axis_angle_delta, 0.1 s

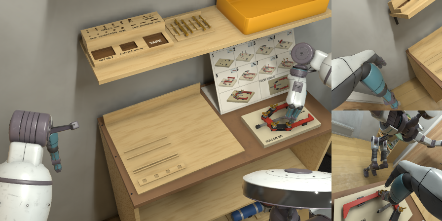R 605 -401 95, 0 1 -100, -71 70 0, 8, tips 22 37 153, 24 77 154, 9 55 92. L 643 495 318, 0 0 -100, -100 0 0, 119, tips 22 14 152, 30 -130 154, 6 -130 154. Base. Camera -136 444 1195, 64 -26 -72, -40 -92 -2

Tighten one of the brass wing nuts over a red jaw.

right position: 0.0 0.0 -0.1; rotation: -0.82 0.53 -0.20 0.3; gripper: 0.5; thumb: -0.1 -0.1 0.1; index: -0.1 0.3 0.1; middle: 0.0 0.0 0.1
left position: 0.1 0.0 -0.1
base: 0.0 0.0 0.0
